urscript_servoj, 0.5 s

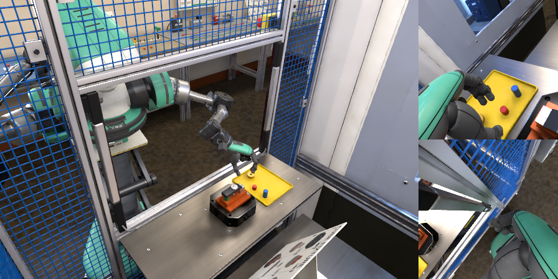R joints 107 58 -32 139 -58 108 -7, 281 -106 378, 18 79 -58, 35 -60 -72, 96, tips 15 -12 123, 21 106 124, 4 106 125, -13 107 122, -28 104 102. L joints 44 64 -36 126 24 -110 104, 489 355 102, 21 7 -98, -39 -91 -15, 40, tips 15 -19 125, 24 -73 125, 6 -74 125, -10 -40 66, -21 -39 59. Torso joints 191. Base. Camera 1100 -258 821, -67 48 -56, 57 82 2
servoj([1.8686, 1.0088, -0.5629, 2.4259, -1.0129, 1.8937, -0.1268]) # right
rq_move(0) # right
set_thumb([0.015, -0.012, 0.123]) # right
set_index([0.021, 0.106, 0.124]) # right
set_middle([0.004, 0.106, 0.125]) # right
set_ring([-0.013, 0.107, 0.122]) # right
set_little([-0.028, 0.104, 0.102]) # right
servoj([0.7630, 1.1209, -0.6222, 2.2042, 0.4258, -1.9141, 1.8225]) # left
rq_move(148) # left
set_thumb([0.015, -0.019, 0.125]) # left
set_index([0.024, -0.073, 0.125]) # left
set_middle([0.006, -0.074, 0.125]) # left
set_ring([-0.010, -0.040, 0.066]) # left
set_little([-0.021, -0.039, 0.059]) # left
set_torso([0.191])
set_base([0.000, 0.000, 0.0000])

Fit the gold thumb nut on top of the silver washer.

servoj([1.8654, 1.0108, -0.5630, 2.4281, -1.0143, 1.8921, -0.1278]) # right
servoj([0.9198, 1.1646, -0.8200, 2.0480, 0.6261, -2.0166, 2.1284]) # left
rq_move(150) # left
set_index([0.024, -0.073, 0.126]) # left
set_middle([0.006, -0.073, 0.125]) # left
set_little([-0.021, -0.039, 0.060]) # left
set_base([0.000, 0.000, 0.0001])
